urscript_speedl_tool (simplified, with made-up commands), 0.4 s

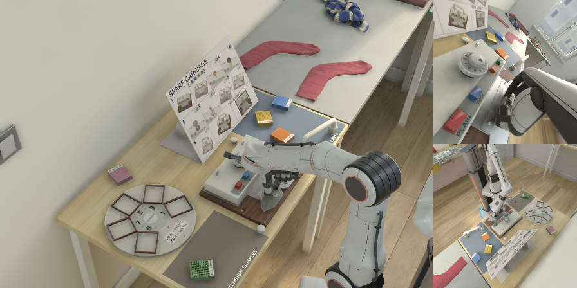R 213 1370 1211, 11 99 -4, 53 -2 85, 9, tips 25 46 154, 25 88 156, 9 64 89, -15 60 80, -31 59 72. Base. Camera 1391, 1 70 72, 100 -1 0

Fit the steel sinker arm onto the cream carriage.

speedl(in_tool([0.002, 0.001, 0.002, 0.00, 0.00, 0.00]), a=5)
rq_move(229)
set_thumb([-0.003, -0.036, 0.011])
set_index([-0.005, 0.033, 0.011])
set_middle([0.000, 0.000, 0.000])
set_ring([0.000, 0.000, 0.000])
set_little([0.000, 0.000, 0.000])
set_base([0.000, 0.000, 0.000])
